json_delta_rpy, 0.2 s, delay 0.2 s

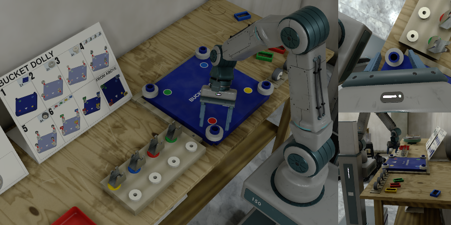R 110 -302 88, 43 27 -86, 53 -85 0, 72. Base. Camera 955 283 1200, -51 -47 -72, -69 73 1

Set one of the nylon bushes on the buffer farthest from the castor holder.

{"arm": {"position": {"x": 44.6, "y": -3.8, "z": 1.0}, "rotation": {"roll": -4.2, "pitch": 5.7, "yaw": 3.2}, "grip": 0.51}}
